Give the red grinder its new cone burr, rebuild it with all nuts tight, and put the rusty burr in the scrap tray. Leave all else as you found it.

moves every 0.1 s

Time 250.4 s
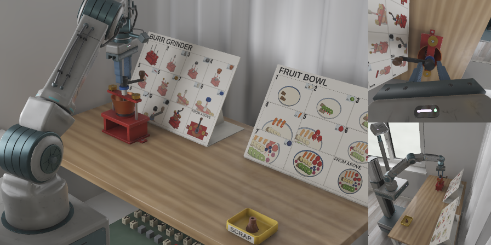C524 R453666699500600500462500408037e450591613

R500500500500444500500
R499500500500443500500
R500500500500443500500
R501500500500443500500
R500500500501447500500
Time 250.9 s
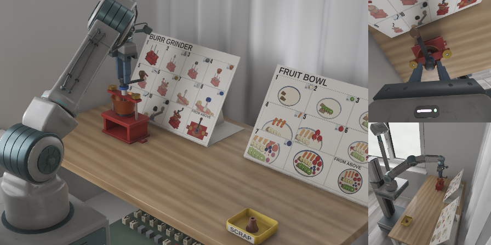C524 R453666700500600500562500422037e457594613

R499500500501467500500
R500500500500489500500
hold
hold
R500500499500500500480
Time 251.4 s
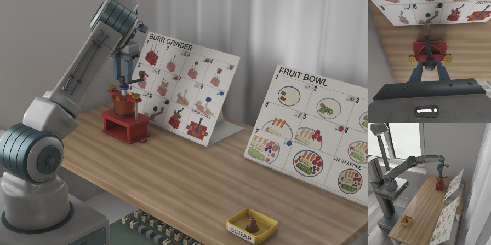C524 R453666700500600500576500435034e458595612

hold
hold
hold
R500500500500504500500
R500500500500525500500
R500500500500547500500
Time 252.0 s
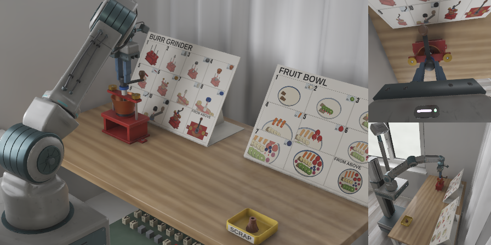C524 R453666699500600500565500424025e457594612

R500500500500557500500
R500500500500559500500e491495501
R500500500500559500500
R500500500500559500500
R500500500500559500500
